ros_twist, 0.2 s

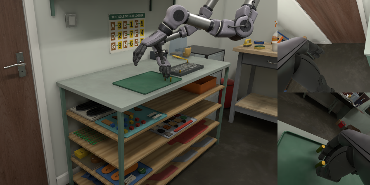R 419 -178 887, 0 0 -100, -42 91 0, 15, tips 15 31 124, 22 62 126, 5 62 125, -11 40 66, -27 37 59. L 592 424 1133, 0 0 -100, -100 0 0, 96, tips 15 12 123, 26 -105 124, 5 -106 125, -16 -106 122, -40 -102 103. Base. Camera 698 1483 1389, -5 -94 -35, -100 5 1

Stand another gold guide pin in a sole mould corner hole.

right_twist: {linear: {x: 0.000, y: 0.000, z: 0.000}, angular: {x: 0.00, y: 0.00, z: 0.00}}
right_gripper: {position: 0.007}
right_thumb: {thumb_x: 0.000, thumb_y: 0.011, thumb_z: 0.000}
right_index: {index_x: -0.002, index_y: -0.017, index_z: 0.000}
right_middle: {middle_x: 0.000, middle_y: -0.016, middle_z: 0.000}
right_ring: {ring_x: 0.000, ring_y: 0.000, ring_z: 0.000}
right_little: {little_x: 0.000, little_y: 0.000, little_z: 0.000}
left_twist: {linear: {x: 0.000, y: 0.000, z: 0.000}, angular: {x: 0.00, y: 0.00, z: 0.00}}
left_gripper: {position: 0.096}
left_thumb: {thumb_x: 0.000, thumb_y: 0.000, thumb_z: 0.000}
left_index: {index_x: 0.000, index_y: 0.000, index_z: 0.000}
left_middle: {middle_x: 0.000, middle_y: 0.000, middle_z: 0.000}
left_ring: {ring_x: 0.000, ring_y: 0.000, ring_z: 0.000}
left_little: {little_x: 0.000, little_y: 0.000, little_z: 0.000}
cmd_vel: {linear: {x: 0.000, y: 0.000}, angular: {z: 0.00}}
